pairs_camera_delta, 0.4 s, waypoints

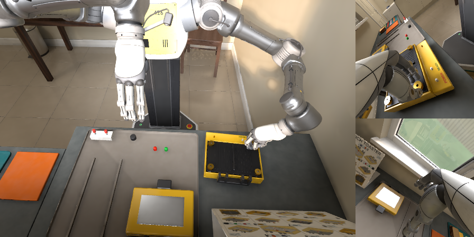R -94 -52 554, 0 64 77, -4 77 -64, 104, tips 9 -10 133, 25 112 135, 7 113 135, -11 113 131. L 327 112 891, 0 63 77, 100 0 0, 21, tips 15 -30 134, 26 -67 135, 7 -68 135, -11 -45 63. Base. Camera 836, 0 -64 -77

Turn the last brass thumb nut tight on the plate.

R: position x=-1 y=+0 z=+0 rotation rx=-0.1 ry=+0.0 rz=+0.0 | L: position x=+0 y=+0 z=-1 rotation rx=-0.4 ry=-32.0 rz=-39.1 grip=+6 thumb thumb_x=+0 thumb_y=+2 thumb_z=+0 index index_x=+0 index_y=-5 index_z=+0 middle middle_x=+0 middle_y=-4 middle_z=+0 ring ring_x=+0 ring_y=+1 ring_z=+6 | base forward=+0 left=+0 turn_left=+0.0
